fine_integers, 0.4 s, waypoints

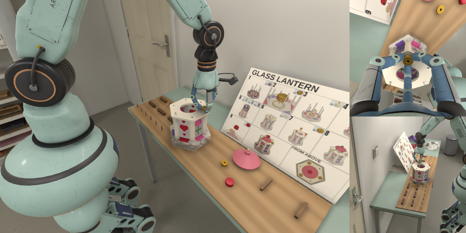R 408 -157 174, 0 0 -100, -100 -3 0, 20, tips 0 -18 146, 16 9 146, -16 9 146. Base. Camera 28 -536 513, 44 69 -58, 81 -58 -7
40814,-15692,17377,-22522,21854,-36,2006,0,-1754,14613,1574,891,14584,-1588,941,14620,0,0,0

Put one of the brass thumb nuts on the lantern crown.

40724,-15622,17672,-27684,14766,-18,2651,0,-2058,14612,1779,1094,14584,-1893,1042,14617,2,0,0
